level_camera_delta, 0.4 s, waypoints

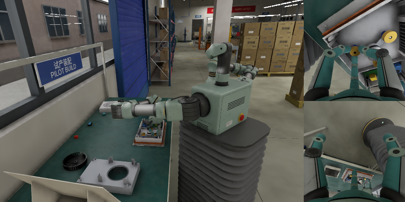R 438 501 1369, -1 100 0, -24 0 -97, 142, tips 0 -82 147, 71 41 146, -71 41 146. L 6 682 1128, 0 100 0, -100 0 7, 22, tips 0 20 146, 15 -9 146, -16 -9 147. Base. Camera 1545, -1 36 93, 100 3 0

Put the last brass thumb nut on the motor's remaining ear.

R500500500500500500500t500500500i500500500m500500500 L500500500500501500514t500505500i507496500m493496500 B500500500
